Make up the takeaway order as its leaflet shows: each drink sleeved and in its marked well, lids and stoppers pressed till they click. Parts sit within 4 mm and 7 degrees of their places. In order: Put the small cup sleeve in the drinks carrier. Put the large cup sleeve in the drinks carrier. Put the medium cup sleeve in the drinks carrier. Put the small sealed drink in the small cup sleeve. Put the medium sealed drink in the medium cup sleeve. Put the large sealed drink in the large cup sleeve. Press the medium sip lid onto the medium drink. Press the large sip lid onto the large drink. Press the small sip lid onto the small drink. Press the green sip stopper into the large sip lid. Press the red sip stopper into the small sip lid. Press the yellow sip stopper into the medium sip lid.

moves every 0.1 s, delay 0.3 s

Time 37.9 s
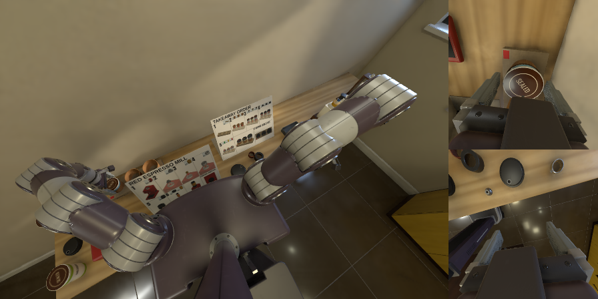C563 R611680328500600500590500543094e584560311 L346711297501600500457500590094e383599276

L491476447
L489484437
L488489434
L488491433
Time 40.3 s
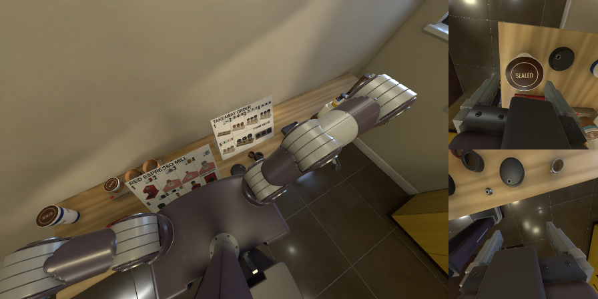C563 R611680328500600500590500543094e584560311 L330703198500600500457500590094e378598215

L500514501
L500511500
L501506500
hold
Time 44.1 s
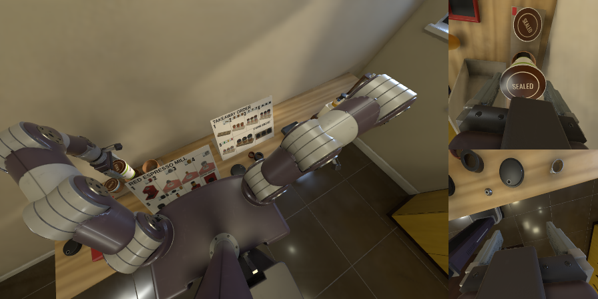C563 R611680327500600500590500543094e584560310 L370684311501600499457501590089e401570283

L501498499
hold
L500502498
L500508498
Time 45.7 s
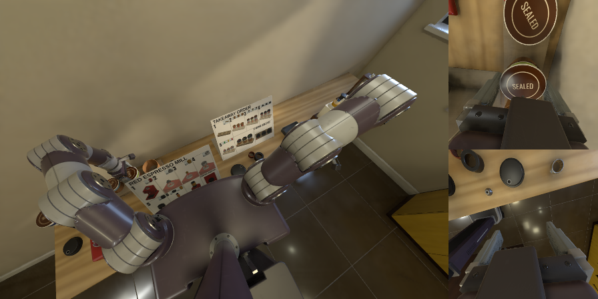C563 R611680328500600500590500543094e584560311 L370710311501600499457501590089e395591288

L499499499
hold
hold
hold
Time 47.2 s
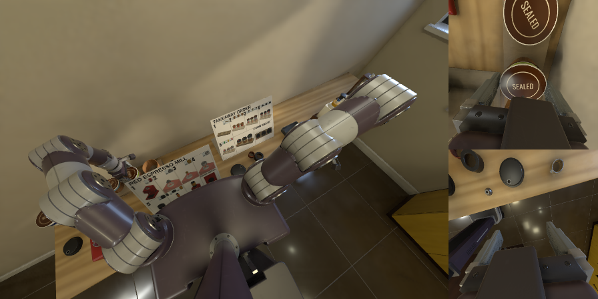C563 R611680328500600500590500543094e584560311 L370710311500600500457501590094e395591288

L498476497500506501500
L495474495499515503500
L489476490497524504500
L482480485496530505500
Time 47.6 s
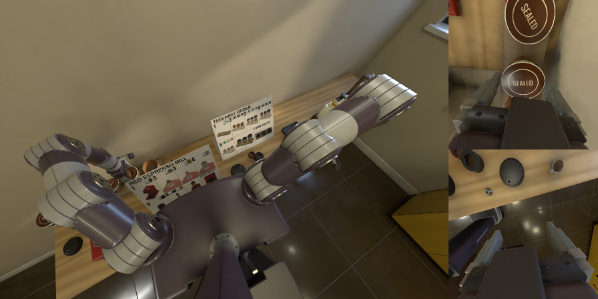C563 R611680328500600500590500543094e584560311 L370704311500600500460500591094e396586287

L477485482495533505500
L475490480494534505500
L473492479493533505500
L472493478492533504500
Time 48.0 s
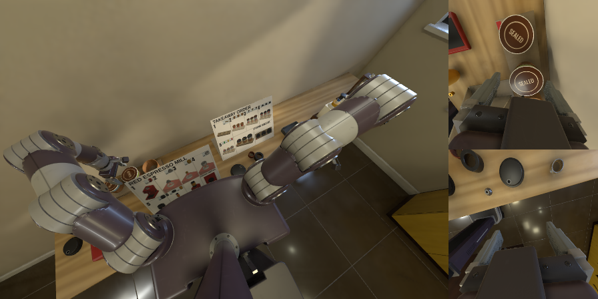C563 R611680328500600500590500543094e584560311 L363696306492600497499503600094e396579284

L473494479491533504500
L473496479491533504500
L472496479491533504500
L472496479490532503500
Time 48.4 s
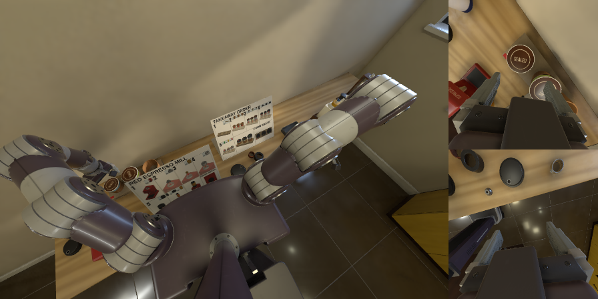C563 R611680328500600500590500543094e584560311 L353693297484598492546514588094e394578279

L473496479489532503500
L472497479488532503500
L472497479487532503500
L472497478486532502500
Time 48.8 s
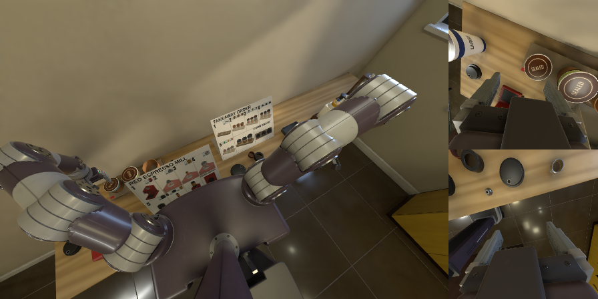C563 R611680328500600500590500543094e584560311 L340692287475596488583528549094e390579275

L472497479486531502500
L473498479485531502500
L473498479485531501500
L472499479484530501500
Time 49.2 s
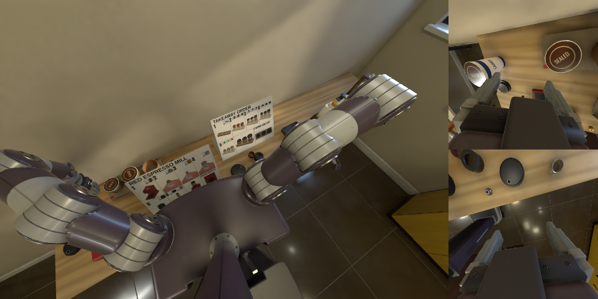C563 R611680328500600500590500543094e584560311 L331691280468593485594534507094e386580271

L472500479483529501500
L472500480482530501500
L473502480482529500500
L472503481482529500500
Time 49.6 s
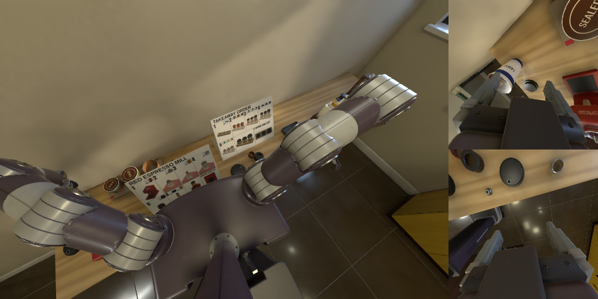C563 R611680328500600500590500543094e584560311 L320691271460589480586530458094e382584267

L474507482482527499500
L477509485483525499500
L482511489486519500500
L488510494491512501500
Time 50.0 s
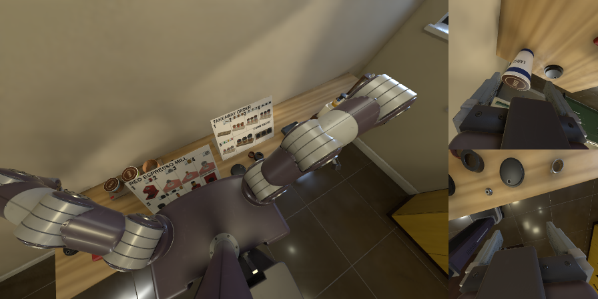C563 R611680328500600500590500543094e584560311 L309693263452585477560513421094e378589263

L493507496496505501500
hold
L500500499500500500500
hold
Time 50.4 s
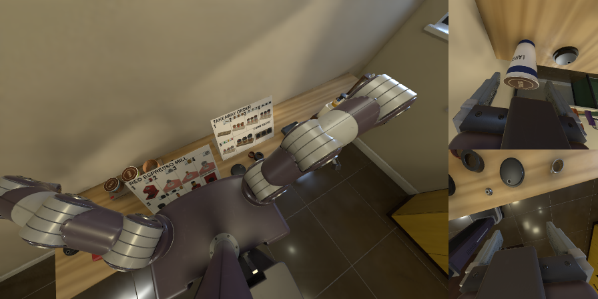C563 R611680328500600500590500543094e584560311 L304697260448582475543500410094e376596262

hold
L499500500
L496506499
L494513497
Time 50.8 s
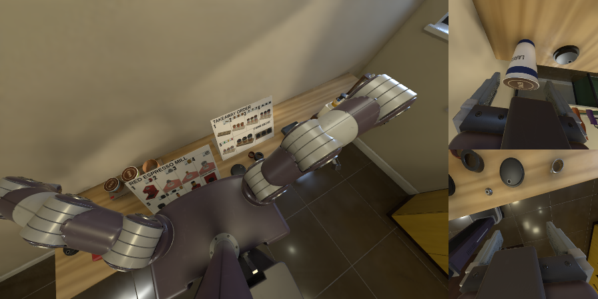C563 R611680328500600500590500543094e584560311 L303697260448582475543500410094e376596262

L490519494
L486521493
L486521493
L489517494
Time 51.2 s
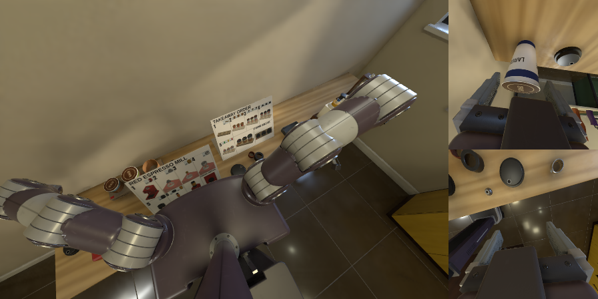C563 R611680328500600500590500543094e584560311 L300703258449582475543500410094e375602261

L494509497
L498503499
hold
hold
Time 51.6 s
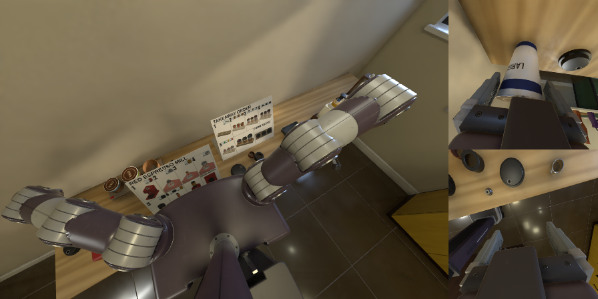C563 R611680328500600500590500543094e585560311 L296710257449582475543500410094e373612259

hold
L500499500500500500482
hold
hold
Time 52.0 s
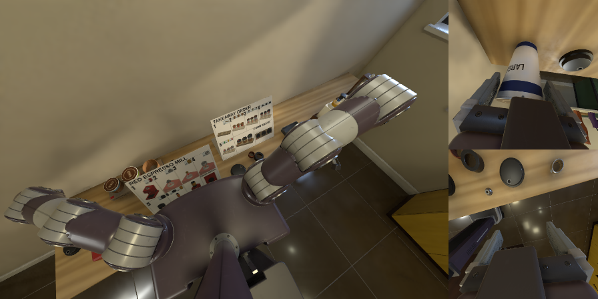C563 R611680328500600500590500543094e584560311 L296710256448582475543500410094e373612259

L500499499
hold
hold
hold
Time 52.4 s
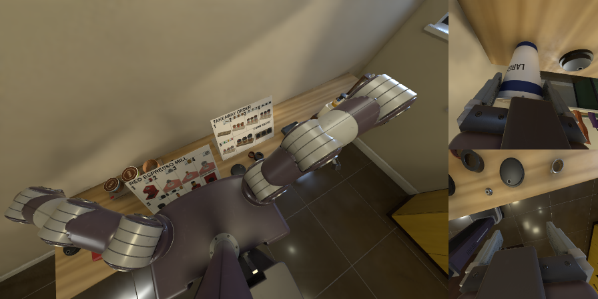C563 R611680328500600500590500543094e584560311 L296710257448582475543500410087e373612259

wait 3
L500492499
L502484499
L509473504
L521467509
L532464516
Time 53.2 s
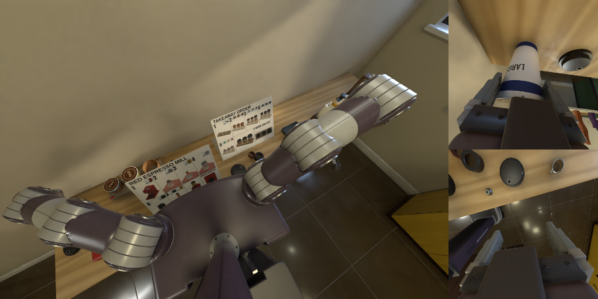C563 R611679328500600500590500543094e585560311 L297708256449582475543500410087e374609259

L540465521499500501500
L544468525
L544472527500500501500
L544475528
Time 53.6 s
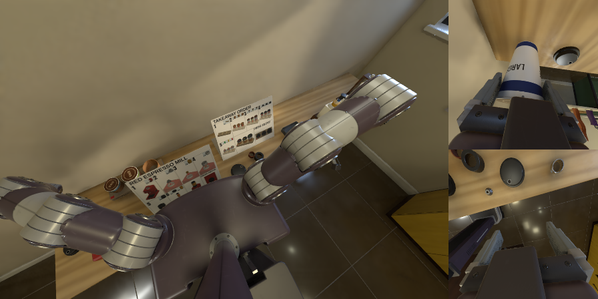C563 R611680328500600500590500543094e585560311 L308695263448582475543500410087e379592264

L545476529
L546478530
L546480531
L546481532
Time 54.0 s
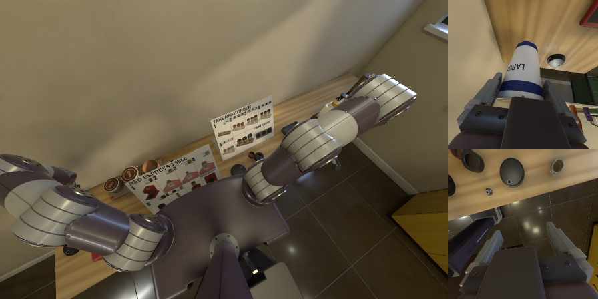C563 R611680328500600500590500543094e584560311 L326684275448582475543500410087e390578272

L546482532
L546485533
L546487534501501500500
L546488534
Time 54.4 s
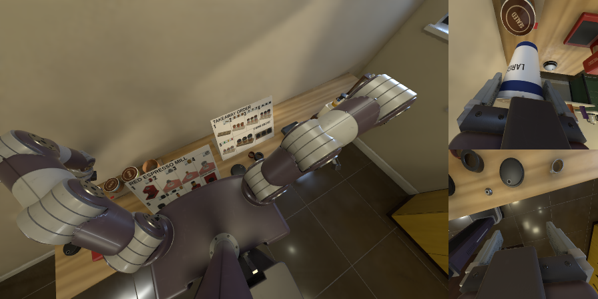C563 R611680328500600500590500543094e584560311 L345677288448582474544499410087e402569281

L547490533
L547492534500500500500
L547494534
L547497534
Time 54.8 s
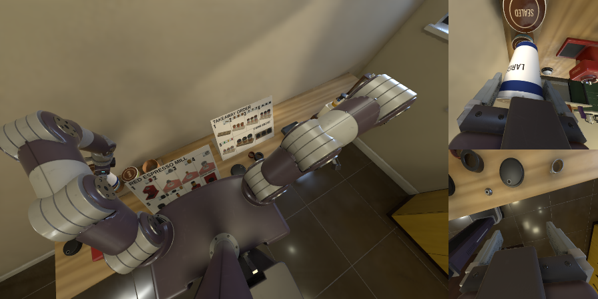C563 R611680328500600500590500543094e584560311 L364673303448582475543500410087e414565289

L547499533501500500500
L546502533
L545505530
L538508526
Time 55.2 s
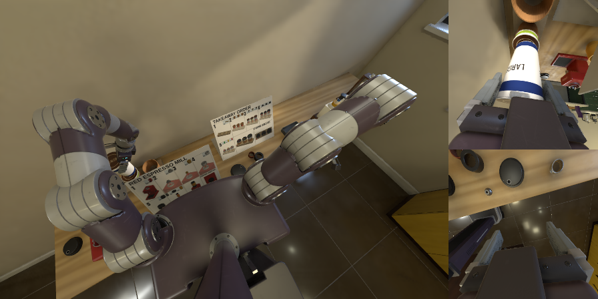C563 R611680327500600500590500543094e584560310 L383672317448582475543500410087e427565297

L530510520
L518510512
L508509505
L503505500
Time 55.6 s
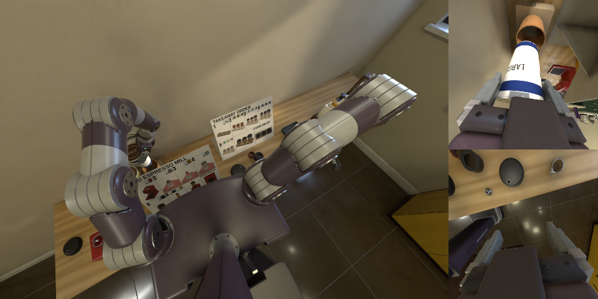C563 R611680327500600500590500543094e584560310 L398675329448582475544500410087e436571304

hold
L500498499
hold
hold
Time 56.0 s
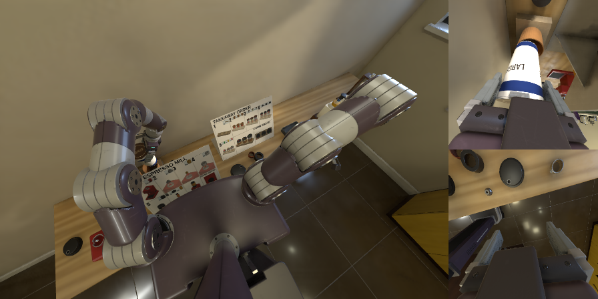C563 R611680327500600500590500543094e584560310 L400679330448582475543500410087e438573306

hold
hold
L499497498
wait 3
L496501494
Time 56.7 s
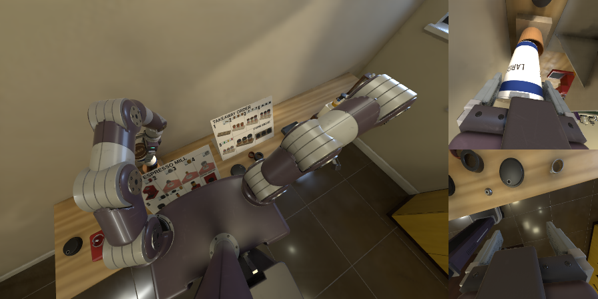C563 R611680327500600500590500543094e584560310 L400678330448582475543500410087e437573306

L493504488
L493508487
L494511489
L497516494
L499521497
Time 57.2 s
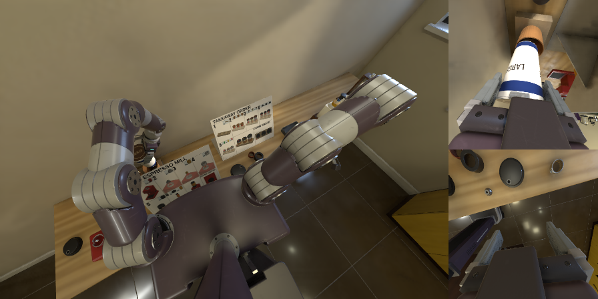C563 R611680327500600500590500543094e584560310 L398680327448582475543500410087e436574305

L500526499
L500528499
L500529499
L500530499501501500500
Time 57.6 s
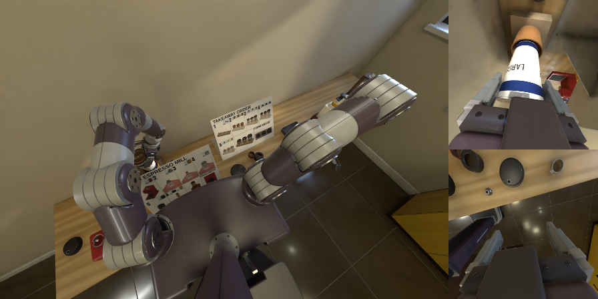C563 R611680328500600500590500543094e584560310 L397689326448582475544500410087e435581308

L500528499
L500523499
L501516499
L501510500
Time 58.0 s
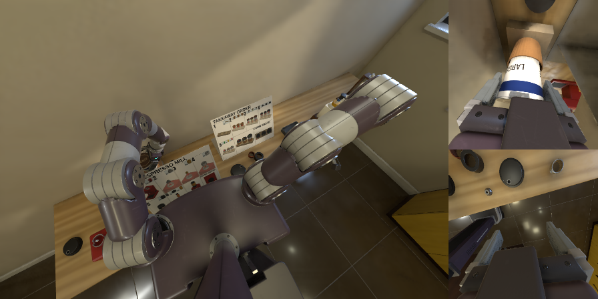C563 R611680327500600500590500543094e584560310 L397703326448582476543500410087e434593311

L501507499
hold
hold
hold
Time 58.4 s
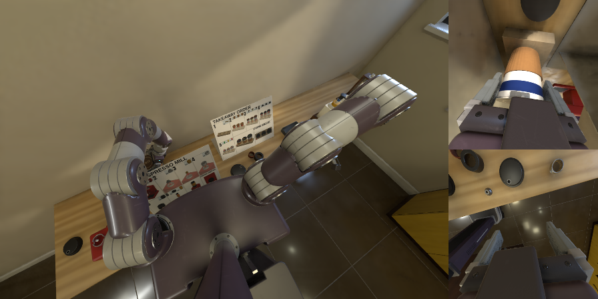C563 R611680328500600500590500543094e583560311 L397707326447581475543500410087e433597313

L500502499
L499499498
L498497498
L498495499
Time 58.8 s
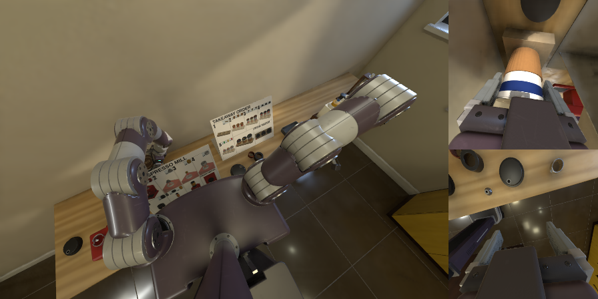C563 R611680328500600500590500543094e583560311 L397707326447581475542500409087e434597313

L499494499
L499493499
L500495499500500501500
hold
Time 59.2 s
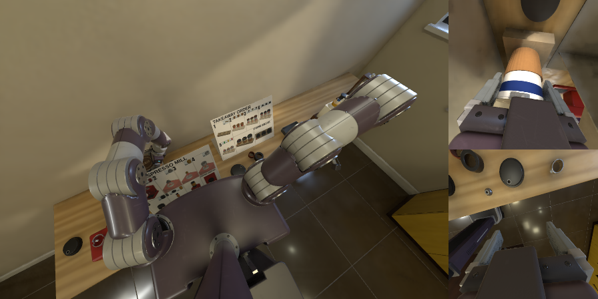C563 R611680327500600500590500543094e584560310 L397707326449582476543500410087e433595311

hold
hold
L500499498
L500502498
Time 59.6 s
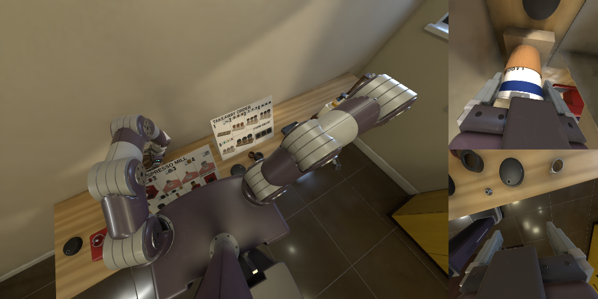C563 R611680327500600500590500543094e584560310 L397706326448582476543500410087e433595311

L500504499
L500504499
L500504499
L500498499500500500500
hold
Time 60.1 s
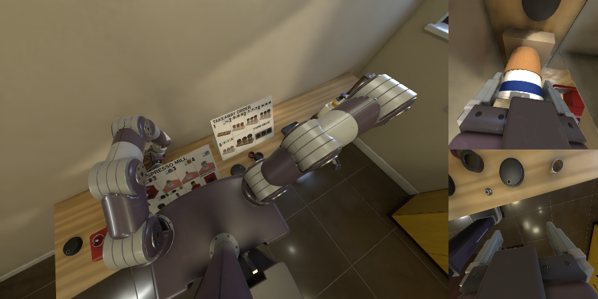C563 R611680327500600500590500543094e584560310 L397707326448582475543500410087e433596312

hold
hold
hold
hold
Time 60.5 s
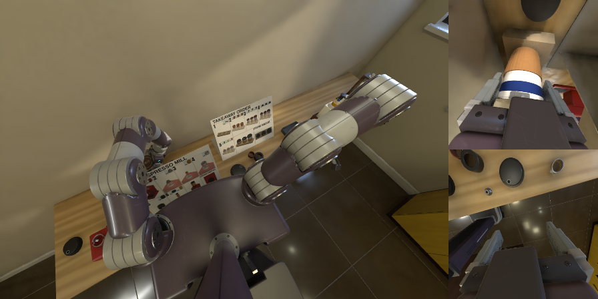C563 R611680327500600500590500543094e584560310 L397707326448582475543500410087e433596312

hold
L499496499501499500500
L499494498
L499492499
L499492499
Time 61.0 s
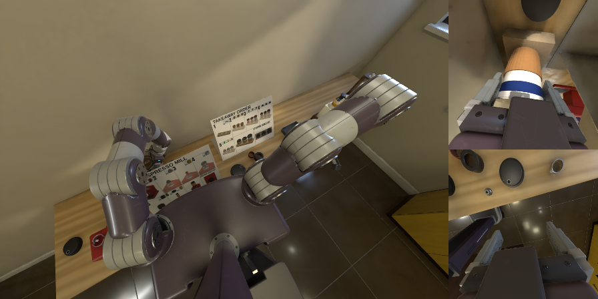C563 R611680327500600500590500543094e584560310 L397707326449582476543500410087e433596312

L498494499
L497496499
L498497498
hold
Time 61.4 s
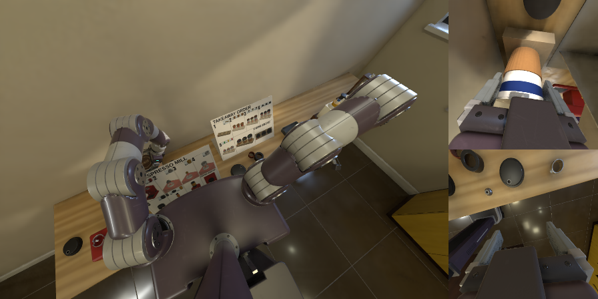C563 R611680327500600500590500543094e584560310 L396705326449582476543500410087e433594311

L500498496
L501498496
L502498497500500501500
L502498498
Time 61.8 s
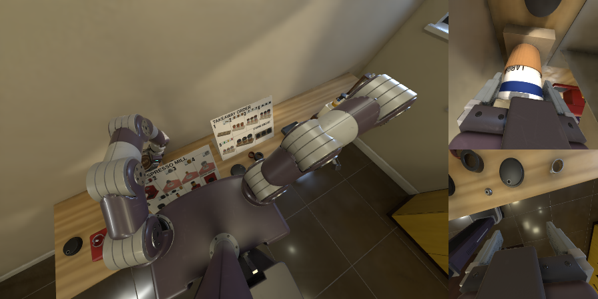C563 R611680327500600500590500543094e584560310 L396705325449582476543500410087e432594311

L502498499
L501499501
L501500501
L500501500
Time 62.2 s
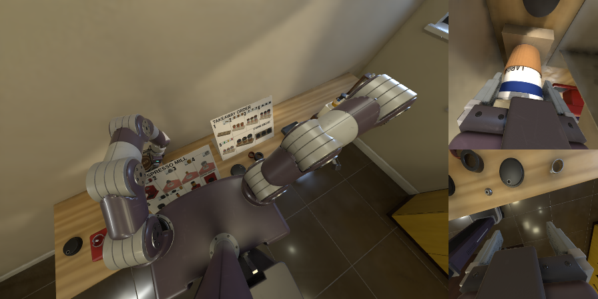C563 R611680327500600500590500543094e584560310 L396705325448582476543501410087e433594311

L500502499
L500503499
L500503499
L500503499
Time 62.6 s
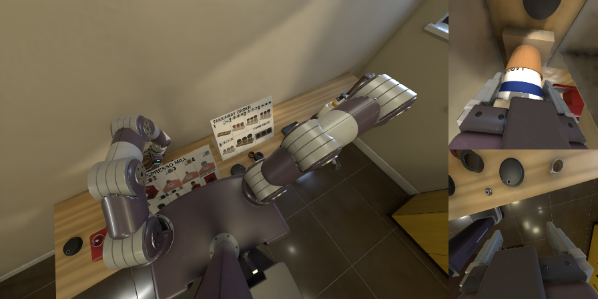C563 R611680327500600500590500543094e584560310 L397706326448582475543501410087e433595312

L500503499
L500503499
L500498499500500500500
hold
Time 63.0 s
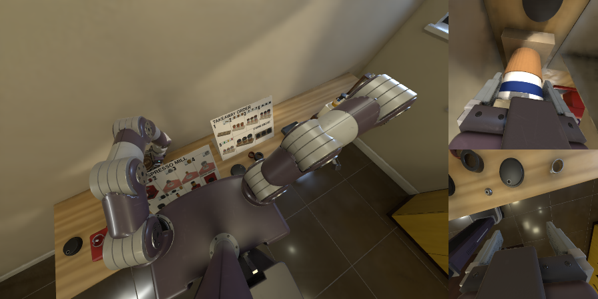C563 R611680327500600500590500543094e584560310 L396708326448581475544500410087e433597312

hold
hold
L500498498
hold
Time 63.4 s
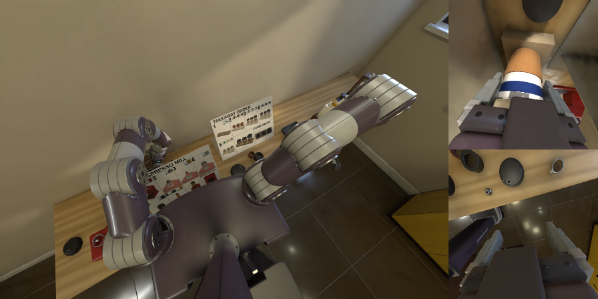C563 R611680327500600500590500543094e584560310 L397708326448582475544500410087e433597312

hold
L500499499
L500500499
L500501499500500501500
L500502498
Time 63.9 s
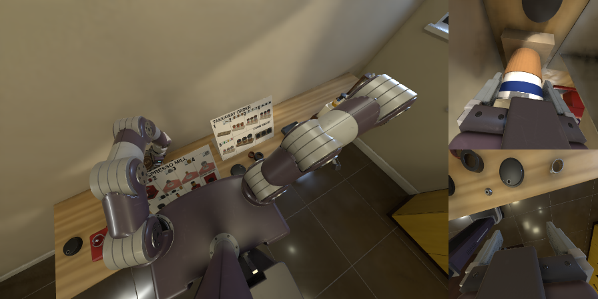C563 R611680327500600500590500543094e584560310 L397708326448582475544500410087e433597312

L499502498
hold
hold
R496505504500498500500 L499501498
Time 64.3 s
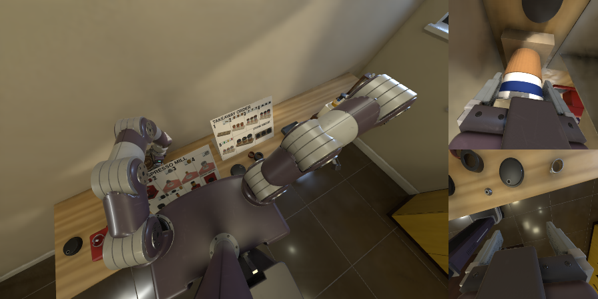C563 R611680327500600500590500543094e583560310 L396708326447581474544500410087e433598312

R492513511500496500500 L499501498501500499514
R486523521500494500500 L499500498
R481532528500492500500
R478539533501490500500
R477543535501489500500 L500498500
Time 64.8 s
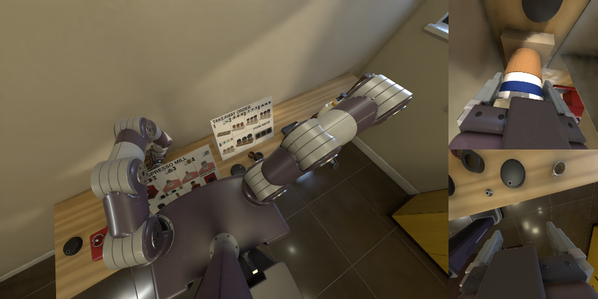C563 R609684331500600499588501547094e584565316 L397708326448581475544500410094e433598312

R477545534501489499500 L505492501
R478546532501489499500 L510484502
R482545527501489500500 L514477504
R486542520501490500500 L516471504501500499500
